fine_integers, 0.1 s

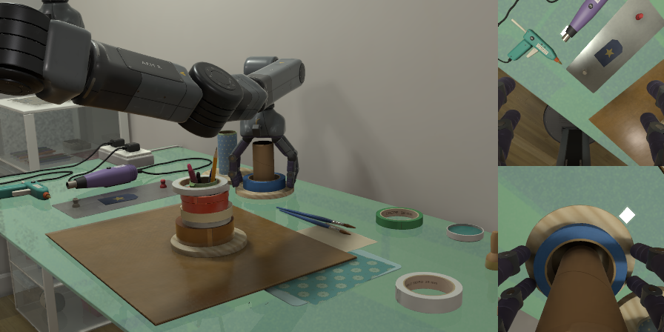R 754 -475 32, 0 0 -100, 0 100 0, 117, tips 22 -69 176, 22 68 176, -22 68 176, -22 -68 176. L 616 -32 297, 0 0 -100, 0 -100 0, 151, tips 22 88 176, 22 -88 176, -22 -88 176, -22 88 176. Camera -786 -732 457, 95 18 -24, 18 -98 -3
75419,-47520,3164,59,-31414,-65,11737,2235,-6861,17596,2211,6797,17618,-2211,6811,17620,-2211,-6849,17623,61638,-3178,29705,31413,23,15,15130,2211,8759,17590,2211,-8762,17588,-2211,-8763,17588,-2211,8767,17586

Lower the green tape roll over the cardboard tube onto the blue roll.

75427,-47524,3601,59,-31414,-64,11793,2233,-6943,17590,2211,6817,17610,-2211,6853,17614,-2211,-6879,17621,61631,-3190,29714,31416,18,18,15130,2211,8759,17589,2211,-8762,17588,-2211,-8763,17588,-2211,8767,17586
